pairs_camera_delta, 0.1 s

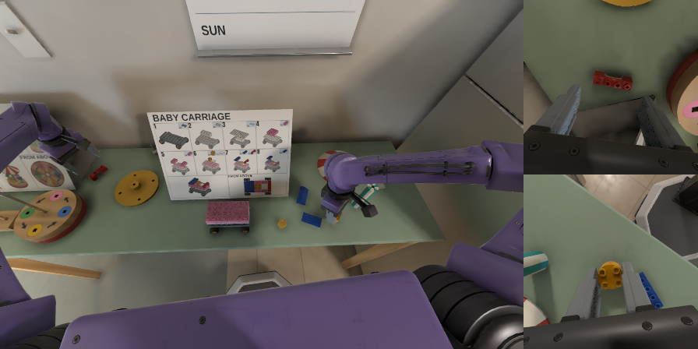R 232 129 600, 18 67 72, -69 61 -40, 31. L -629 -44 678, -11 51 85, -42 75 -50, 76. Base. Camera 618, 0 -55 -83

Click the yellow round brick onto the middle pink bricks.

R: position x=-65 y=-19 z=-4 rotation rx=+0.5 ry=+4.7 rz=+7.4 grip=-11 | L: position x=-1 y=+0 z=+1 rotation rx=+0.0 ry=+0.1 rz=+0.0 | base forward=+0 left=+0 turn_left=+0.0
